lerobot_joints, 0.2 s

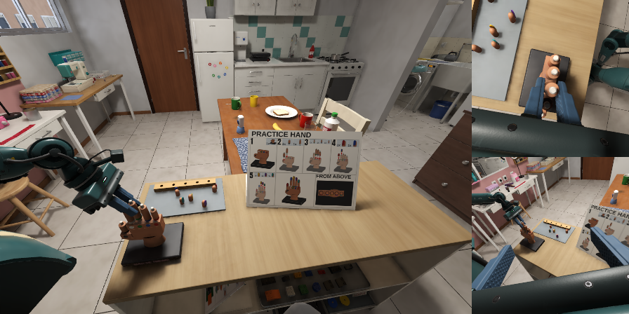R joints 55 68 1 138 -62 67 9, 299 -150 516, 42 84 -35, 90 -43 3, 110. L joints 61 106 -74 122 -66 58 -57, 321 382 191, 21 -42 -88, -89 -45 0, 17. Torso joints 439. Base. Camera 112 27 582, 77 25 -59, 31 -95 0
{"right_j1.pos": 55.1, "right_j2.pos": 68.0, "right_j3.pos": 1.2, "right_j4.pos": 137.9, "right_j5.pos": -62.0, "right_j6.pos": 67.4, "right_j7.pos": 8.9, "right_grip.pos": 100, "left_j1.pos": 60.7, "left_j2.pos": 106.2, "left_j3.pos": -74.4, "left_j4.pos": 121.7, "left_j5.pos": -66.2, "left_j6.pos": 57.6, "left_j7.pos": -56.6, "left_grip.pos": 15, "t1.pos": 439.1, "forward.pos": 0.0, "left.pos": 0.0, "turn_left.pos": 0.0}

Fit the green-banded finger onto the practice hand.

{"right_j1.pos": 55.1, "right_j2.pos": 68.0, "right_j3.pos": 1.2, "right_j4.pos": 137.9, "right_j5.pos": -62.0, "right_j6.pos": 67.4, "right_j7.pos": 8.9, "right_grip.pos": 100, "left_j1.pos": 60.3, "left_j2.pos": 105.9, "left_j3.pos": -75.0, "left_j4.pos": 121.5, "left_j5.pos": -66.5, "left_j6.pos": 56.8, "left_j7.pos": -56.9, "left_grip.pos": 0, "t1.pos": 439.1, "forward.pos": 0.0, "left.pos": 0.0, "turn_left.pos": 0.0}
